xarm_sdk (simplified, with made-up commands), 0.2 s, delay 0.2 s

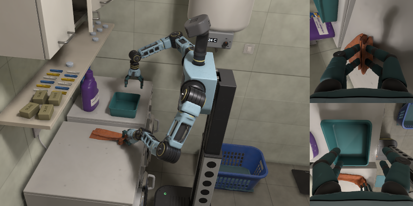R 438 -376 1051, 0 0 -100, -100 0 0, 94, tips 19 -55 131, 19 55 131, -19 55 131, -19 -55 131. L 425 5 897, 55 -55 -62, -44 44 -78, 5, tips 18 15 128, 19 -6 133, -19 -7 128, -19 14 127. Base. Camera 187 1386 2106, 5 -83 -56, -99 -9 6
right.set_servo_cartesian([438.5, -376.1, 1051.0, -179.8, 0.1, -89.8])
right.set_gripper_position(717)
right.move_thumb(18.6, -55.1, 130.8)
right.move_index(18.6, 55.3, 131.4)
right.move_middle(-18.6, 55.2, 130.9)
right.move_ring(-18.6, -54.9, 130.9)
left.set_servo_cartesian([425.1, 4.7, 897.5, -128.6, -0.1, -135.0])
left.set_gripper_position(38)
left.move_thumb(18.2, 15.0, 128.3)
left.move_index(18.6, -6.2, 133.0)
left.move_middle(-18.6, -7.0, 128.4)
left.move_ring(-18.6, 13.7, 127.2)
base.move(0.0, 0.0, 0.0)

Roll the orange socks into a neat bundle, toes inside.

right.set_servo_cartesian([438.4, -375.8, 1051.1, -179.8, 0.0, -89.8])
right.set_gripper_position(721)
right.move_thumb(18.6, -55.3, 130.8)
right.move_index(18.6, 55.7, 131.3)
right.move_middle(-18.6, 55.6, 130.8)
right.move_ring(-18.6, -55.3, 130.9)
left.set_servo_cartesian([415.3, 14.1, 881.9, -130.1, 0.2, -135.0])
left.set_gripper_position(0)
left.move_thumb(18.6, -8.0, 117.2)
left.move_index(18.6, 36.6, 97.3)
left.move_middle(-18.6, 22.6, 106.9)
left.move_ring(-18.6, -11.8, 112.0)
base.move(-0.1, 0.0, 0.0)
